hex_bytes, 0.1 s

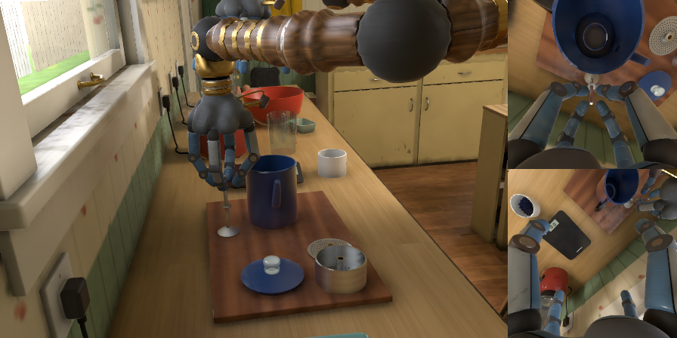R -41 170 1192, -10 99 -12, -99 -11 -7, 195, tips 0 -110 179, 109 0 179, 0 109 179, -109 0 179. L -81 362 924, 0 100 0, 98 0 -18, 28, tips 0 24 179, 24 0 179, 0 -24 179, -24 0 179. Camera 504, -2 35 94, 100 6 0

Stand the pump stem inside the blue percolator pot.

800800800800800800000800800800800800800800800800800800800800800800800800800E528007B38087B880080280083C7FD83C8007FD
